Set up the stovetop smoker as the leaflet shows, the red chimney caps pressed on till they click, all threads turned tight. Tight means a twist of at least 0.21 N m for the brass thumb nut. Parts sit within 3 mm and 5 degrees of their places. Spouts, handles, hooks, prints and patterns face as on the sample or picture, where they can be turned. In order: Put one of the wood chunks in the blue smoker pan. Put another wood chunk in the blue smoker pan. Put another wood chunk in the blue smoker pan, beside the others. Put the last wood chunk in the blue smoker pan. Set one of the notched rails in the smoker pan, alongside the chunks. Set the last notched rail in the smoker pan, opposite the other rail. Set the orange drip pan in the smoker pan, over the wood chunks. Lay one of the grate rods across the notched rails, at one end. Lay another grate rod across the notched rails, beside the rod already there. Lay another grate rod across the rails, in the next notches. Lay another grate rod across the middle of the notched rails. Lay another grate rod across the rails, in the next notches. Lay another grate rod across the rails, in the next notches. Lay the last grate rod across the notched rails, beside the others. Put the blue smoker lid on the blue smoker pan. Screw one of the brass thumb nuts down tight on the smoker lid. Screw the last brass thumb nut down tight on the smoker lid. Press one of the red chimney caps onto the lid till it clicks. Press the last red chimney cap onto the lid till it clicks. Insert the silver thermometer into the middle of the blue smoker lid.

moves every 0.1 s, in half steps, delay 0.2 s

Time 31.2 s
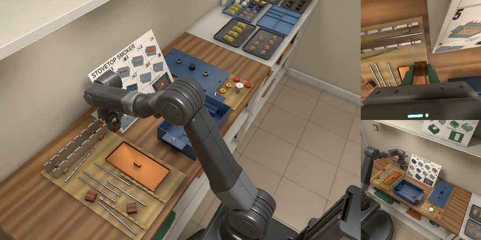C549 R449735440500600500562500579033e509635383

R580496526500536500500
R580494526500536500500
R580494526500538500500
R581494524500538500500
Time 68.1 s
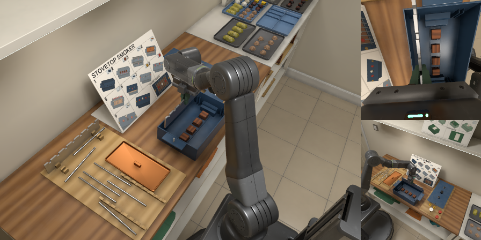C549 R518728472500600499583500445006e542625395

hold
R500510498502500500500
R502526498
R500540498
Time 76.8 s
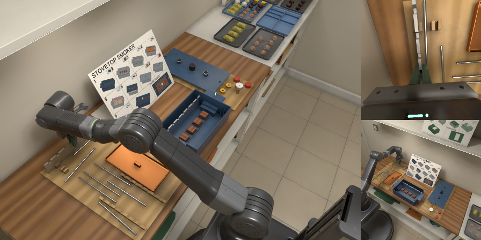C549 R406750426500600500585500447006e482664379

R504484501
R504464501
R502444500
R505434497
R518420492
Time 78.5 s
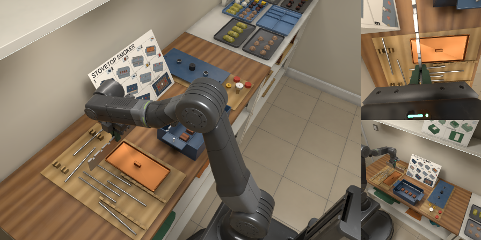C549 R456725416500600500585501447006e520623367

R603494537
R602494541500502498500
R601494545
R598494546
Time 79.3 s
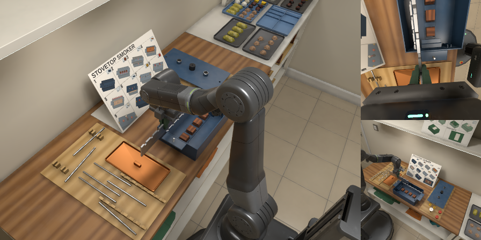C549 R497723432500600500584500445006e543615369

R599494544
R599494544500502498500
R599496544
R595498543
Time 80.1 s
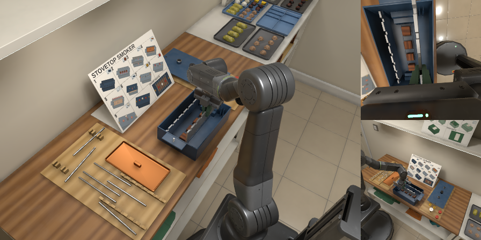C549 R541723452500600500583500445006e556614375

R505520503
R500510498
hold
hold
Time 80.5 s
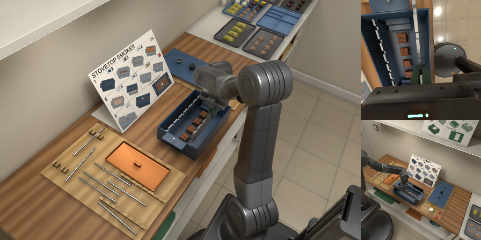C549 R546728454501600500583500445006e556615380

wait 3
R498496498
R497496495
hold
hold
R500498498
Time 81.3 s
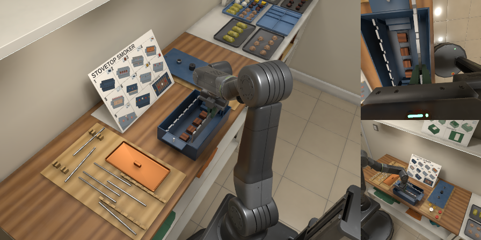C549 R545728454501600500583500445006e556615379

R500500498
R500512498
R501526496
R499538496
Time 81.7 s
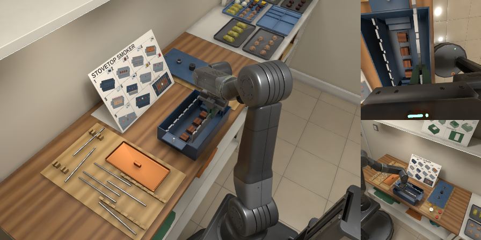C549 R545728454501600500583500445006e556615380

R499546496
R500554498
R501556496497500503500
R501554496
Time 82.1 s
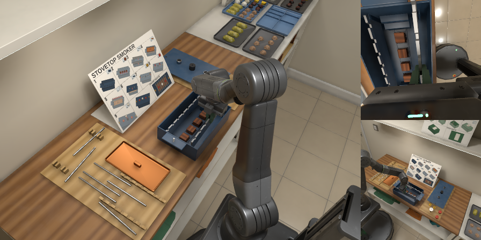C549 R545737454502600502583500445006e554617383

R500504502502500500500
hold
hold
hold
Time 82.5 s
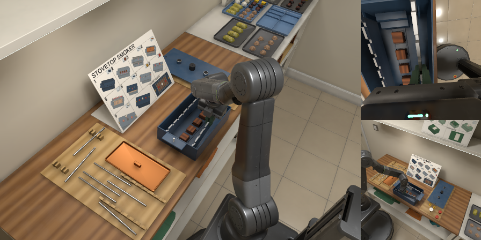C549 R545740454502600502583500445006e553618386

hold
R500492498498500502500
R500484498495500503500
R500474498490500506500
R498468498488500510500
R498464498485500511500
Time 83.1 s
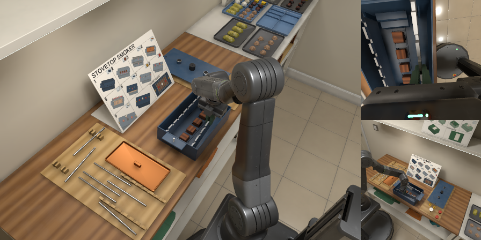C549 R545738454500600499583500445006e554618386

R501464496483500511500
R501468496483500511500
R500474498485500511500
R498478498488500508500
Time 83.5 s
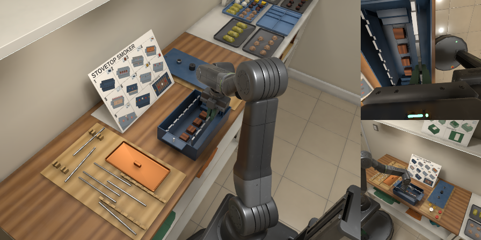C549 R545731454492599488583500445006e556618386

R499484496490500506500
R499490496
R499494496
hold
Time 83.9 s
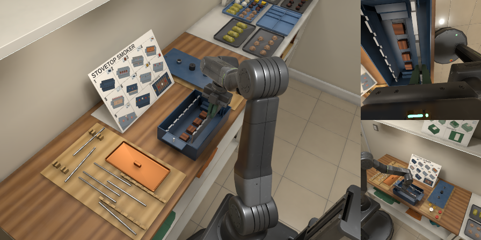C549 R545728453487597480583500445006e557618388

hold
hold
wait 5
R501500496498502502500
R501502496
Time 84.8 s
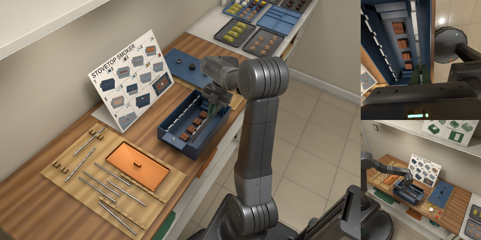C549 R545727453486597479583500445006e558618388

R501504496
R501504496
R500502498
hold
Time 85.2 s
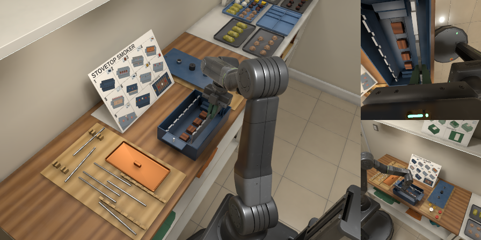C549 R545729453485596478583500444006e558619389

hold
hold
R500506498
R500516498
R498528498
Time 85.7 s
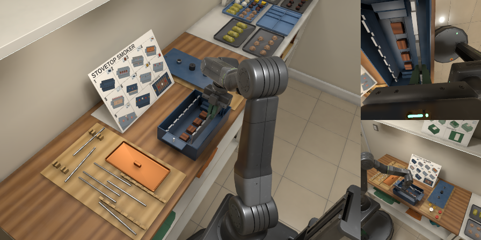C549 R545729453485597478583500444006e557619389

R498538498
R500546498
R501550496
R501550496
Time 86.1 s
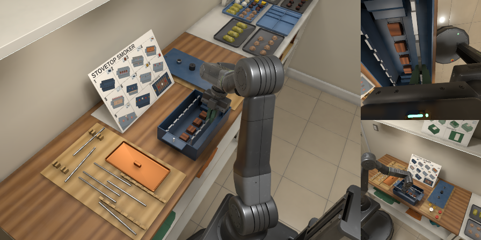C549 R545737453485596478583500444006e557621393

R500546498
R500534498
R500522498
hold
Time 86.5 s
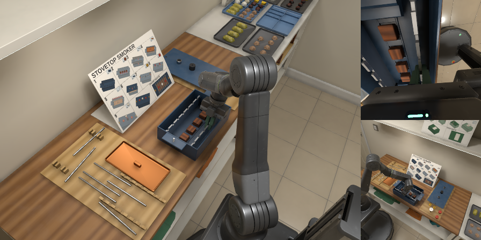C549 R545748453485596478583500444006e555625399

R500500498
hold
hold
R500500498500500500510
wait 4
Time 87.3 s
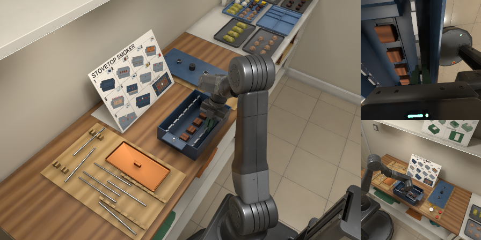C549 R545750453485596478583500444006e554626401

hold
hold
hold
R498482498
R498462498
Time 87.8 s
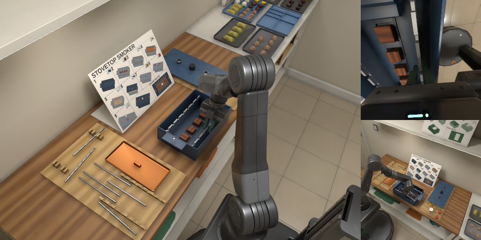C549 R545750453485596478583500444016e554626401

R500442498500498500500
R497432495500494500514
R477438491502482498500
R454454484505470497500
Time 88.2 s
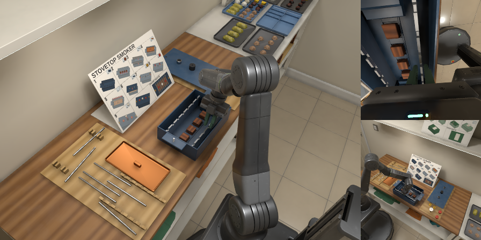C549 R545743453485596478583500444016e555623397

R439476480505464497500
R431490477507464497500
R429500476506464499500
R430502474506464499500
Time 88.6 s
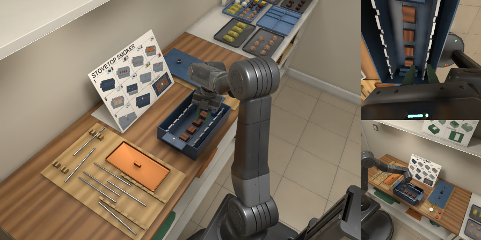C549 R536733450491597479592500461030e552620390

R432502475506464499500
R433502471506464499500
R433502467506464501500
R436502466506464501500
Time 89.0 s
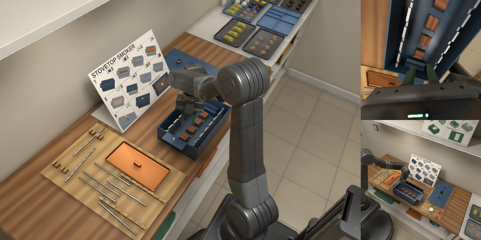C549 R519733445499598482600500491030e545620386

R436502464506464501500
R437502462506466501500
R439502460506466501500
R440502456505464503500
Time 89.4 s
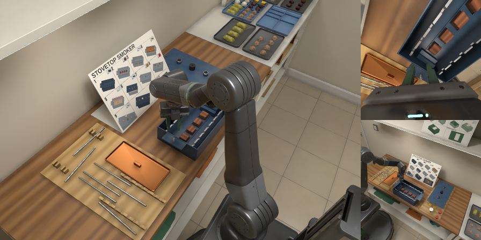C549 R505734438503599487598500518030e539619381

R443502453505464503500
R445500451505464503500
R446500449505464503500
R446502447505464503500
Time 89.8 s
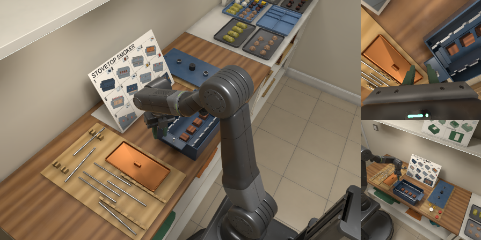C549 R492735428504600492590500543030e534619375

R448504446503464505500
R450506446503464505500
R454516449505464505500
R457528452503466505500
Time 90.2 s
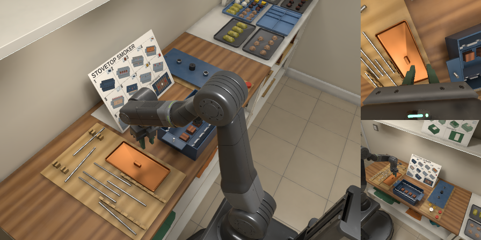C549 R480736417503600496575500566030e530619369

R471538465501472504500
R485542482501480504500
R497536495502488502500
R500524498
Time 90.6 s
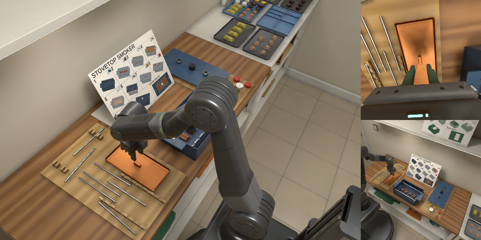C549 R472743409501600499558500582030e525620366

R502512498
R502502498
hold
hold
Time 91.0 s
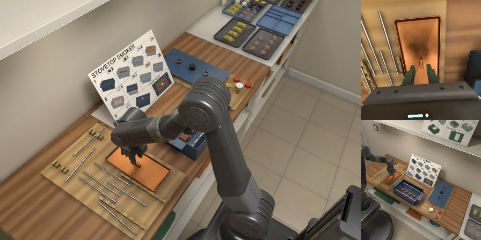C549 R472747408501600500555500584030e521622367

hold
hold
hold
R504498501
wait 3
R502514498
